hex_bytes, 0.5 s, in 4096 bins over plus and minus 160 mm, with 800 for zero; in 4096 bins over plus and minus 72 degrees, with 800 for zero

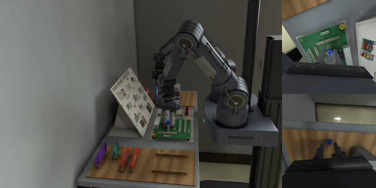R 106 633 1823, 0 100 0, 100 0 -5, 33. L 108 610 1220, 0 100 0, -83 0 55, 27. Base. Camera 679, -2 35 94, 100 5 0

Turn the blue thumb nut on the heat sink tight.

800800800800800800B417E47FA8008037FD16CC21800800800
